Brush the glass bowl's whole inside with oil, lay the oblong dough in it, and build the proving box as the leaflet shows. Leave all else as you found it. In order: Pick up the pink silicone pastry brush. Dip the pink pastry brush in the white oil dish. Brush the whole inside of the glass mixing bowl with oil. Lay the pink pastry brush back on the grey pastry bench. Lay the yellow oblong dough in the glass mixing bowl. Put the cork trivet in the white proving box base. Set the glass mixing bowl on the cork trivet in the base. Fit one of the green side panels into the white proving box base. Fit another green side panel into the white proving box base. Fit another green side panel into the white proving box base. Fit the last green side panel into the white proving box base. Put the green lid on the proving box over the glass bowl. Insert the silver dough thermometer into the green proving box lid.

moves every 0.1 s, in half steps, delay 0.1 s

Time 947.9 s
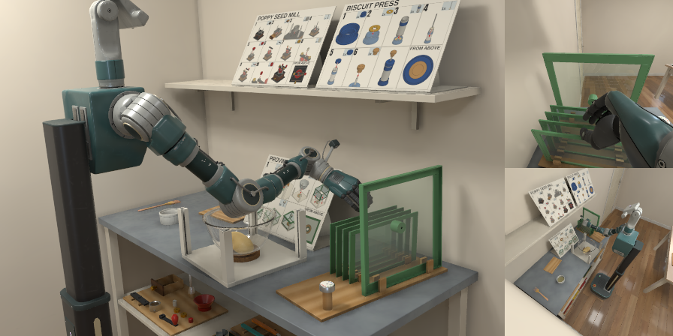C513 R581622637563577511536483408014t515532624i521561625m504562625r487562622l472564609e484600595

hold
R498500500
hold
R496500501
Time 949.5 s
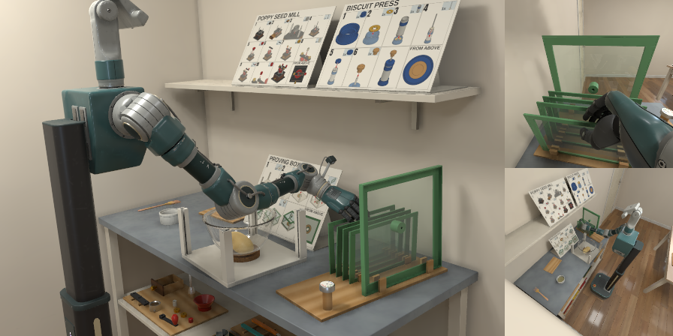C513 R579634639563577510538480410014t515532624i521561625m504562625r487562622l472564609e481602597

hold
Rt500502500i500498500m500497500r500496500l500496500
Rt500504500i500495500m500495500r500494500l500494500
Rm500495500r500494499l500494500
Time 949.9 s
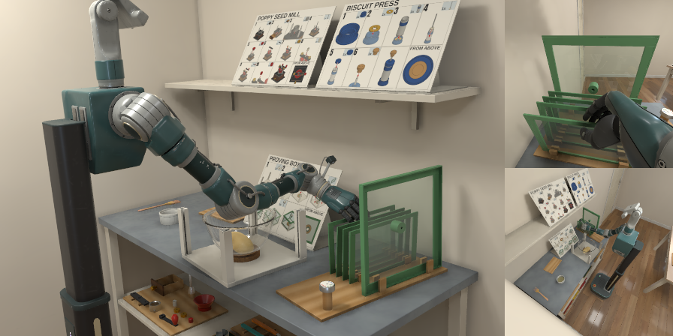C513 R579634639563577510538480410012t515533624i521560625m504560625r487560622l472562610e481602597

Rt500503500i500495500m500495500r500494499l500494500
Rt500503500i500495500m500495500r500494500l500495500
Rt500499500i500495500m500495500l501499500
Rt500502499i500499499m500500499r500499500l501498499
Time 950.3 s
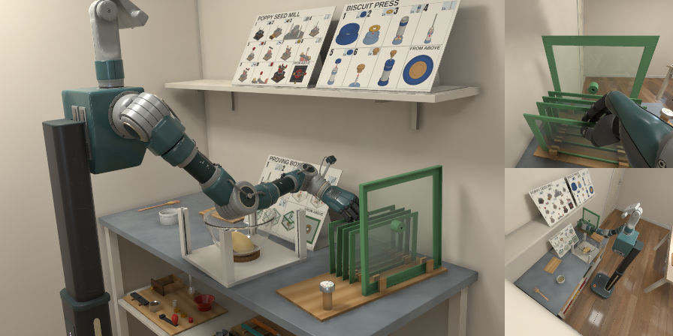C513 R579634639563577510538480410003t515535625i521554626m504553625r487553622l472555610e481602597

Rt500507498i499499499m500500499r501497499
Rt501510497i499498498
hold
Rm500499500
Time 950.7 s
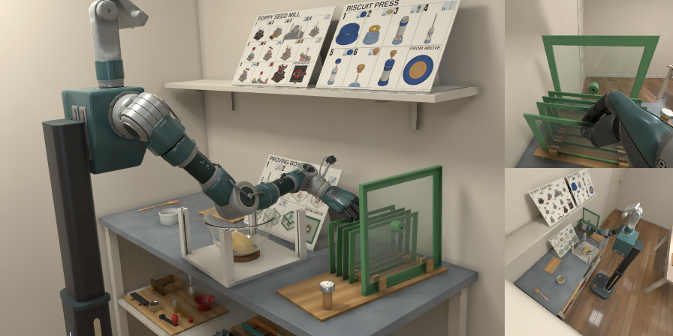C513 R579634639563577510538480410002t515536624i520552624m504553625r487553622l472555609e481602597

hold
Rt500508498
Ri500498500
R498486500
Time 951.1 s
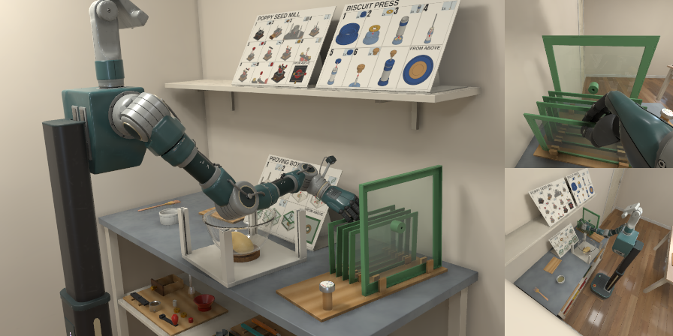C513 R579634639563577510538480410001t515536624i520552624m504553625r487553622l472555609e481602597

R498474500502500498500e509494493
R498462498504494497500
R495458497504486499500
R490450498506478501500m500499499
